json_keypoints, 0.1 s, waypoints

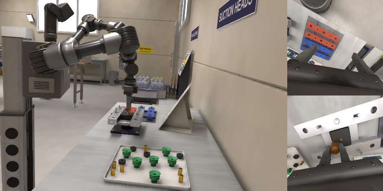R 481 -55 144, 0 0 -100, 28 96 0, 24. L 462 433 325, 0 0 -100, 0 100 0, 110. Base. Camera 328 -1397 450, 17 97 -18, 98 -16 7
{"right": {"points": [480.8, -54.1, 263.6, 475.0, -75.9, 143.7, 487.6, -33.3, 143.6]}, "left": {"points": [462.5, 433.0, 444.8, 462.5, 498.0, 324.8, 462.5, 368.0, 324.8]}, "base": [0.0, 0.0, 0.000]}

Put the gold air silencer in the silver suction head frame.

{"right": {"points": [479.7, -32.3, 264.9, 478.3, -41.6, 144.9, 483.0, -22.2, 145.0]}, "left": {"points": [462.9, 432.6, 444.9, 462.9, 497.6, 324.9, 462.8, 367.6, 325.0]}}
